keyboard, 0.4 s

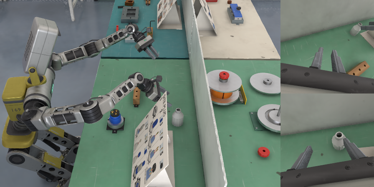R 122 1080 1249, 77 64 4, 5 0 -100, 84. L 69 1033 1572, 63 57 -52, -64 0 -77, 23. Base. Camera 1214, -1 64 77, 100 2 0

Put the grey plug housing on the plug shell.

R> d39 f9 s31 e13
